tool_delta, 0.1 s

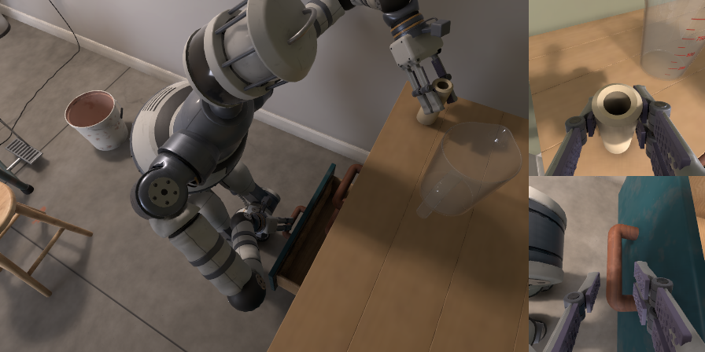R -6 1112 475, 53 78 34, 81 -34 -47, 39. L 330 541 494, 42 56 -71, -86 0 -51, 37. Camera 1220, -5 86 51, 100 6 0

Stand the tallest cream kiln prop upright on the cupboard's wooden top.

R500500500 L496500503500500500490
